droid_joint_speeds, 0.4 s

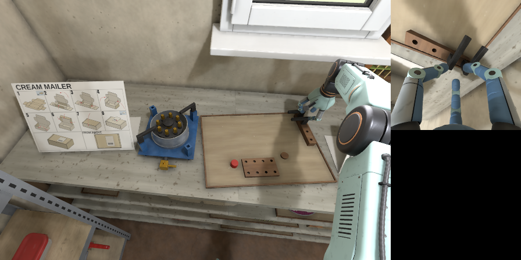R joints 5 63 41 0 59 -26, 730 -59 922, 19 -2 -98, 91 37 17, 34, tips 0 -25 146, 21 12 146, -21 12 146. Torso joints 302. Base. Camera 40 235 1545, 56 20 -81, 33 -94 0

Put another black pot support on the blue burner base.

[-0.03, -0.01, 0.07, -0.08, -0.09, 0.06, 0.76, 0.000, 0.000, 0.000, 0.000, 0.000, 0.000, 0.000, 0.000, 0.000, 0.000, 0.000, 0.000, 0.000]
